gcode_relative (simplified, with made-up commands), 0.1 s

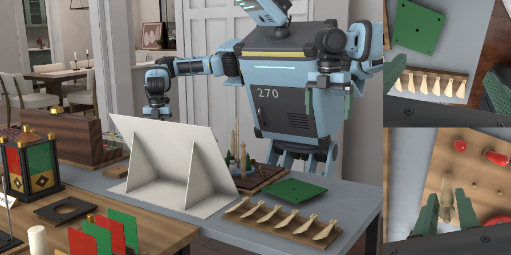R 395 -405 105, 0 0 -100, -47 88 0, 25. L 450 330 281, 0 0 -100, 11 99 0, 110. Base. Camera 1658 788 551, -76 -61 -24, -62 78 -4

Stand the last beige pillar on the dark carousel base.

T1 G91 G1 X0.0 Y0.0 Z0.0 A0.0 B0.0 C0.0 S0.1
